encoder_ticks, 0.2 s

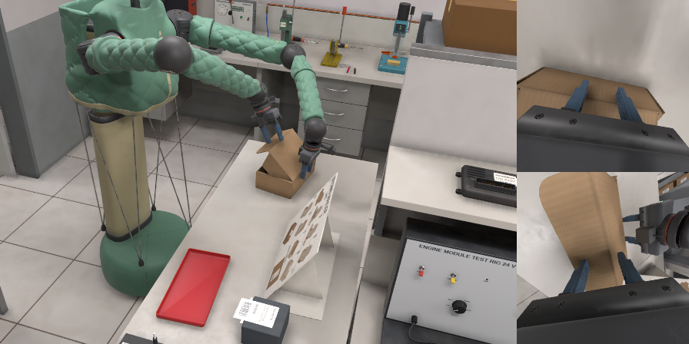R joints 110 18 -124 115 65 -60 13, 727 50 187, 46 3 -89, 89 4 46, 52. L joints 81 26 -97 79 87 -81 57, 874 67 70, -9 0 -100, 6 -100 0, 50. Torso joints 787. Base. Camera 1569 -1509 1180, -42 72 -55, 85 53 4
3303,2251,639,3351,2789,1366,2199,52,2969,2341,950,2949,3043,1130,2701,50,787,0,0,2048

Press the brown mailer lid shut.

3302,2251,638,3350,2786,1366,2200,52,2968,2344,950,2956,3041,1131,2705,50,787,0,0,2047
